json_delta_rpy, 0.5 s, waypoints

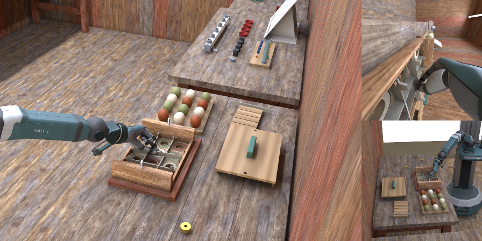R 766 -440 47, 23 -72 -65, 97 20 13, 0, tips 15 41 124, 16 54 125, 7 45 62. Base. Camera -169 -977 858, 76 36 -54, 46 -88 6

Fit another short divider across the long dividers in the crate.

{"arm": {"position": {"x": 0.4, "y": -0.6, "z": -11.1}, "rotation": {"roll": 0.0, "pitch": 0.0, "yaw": 0.1}, "thumb": {"thumb_x": 1.6, "thumb_y": 10.4, "thumb_z": -4.1}, "index": {"index_x": 1.5, "index_y": -10.6, "index_z": -3.9}, "middle": {"middle_x": 0.0, "middle_y": 0.0, "middle_z": -0.1}}}
